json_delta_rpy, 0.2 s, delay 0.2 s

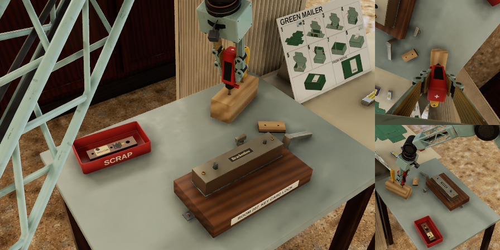R 901 635 158, 28 13 -95, -38 92 1, 41. Base. Camera 241 -161 778, 42 66 -63, 84 -54 0

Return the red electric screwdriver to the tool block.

{"arm": {"position": {"x": 0.6, "y": 0.3, "z": -1.0}, "rotation": {"roll": 0.1, "pitch": -0.2, "yaw": 0.0}, "grip": 0.36}}
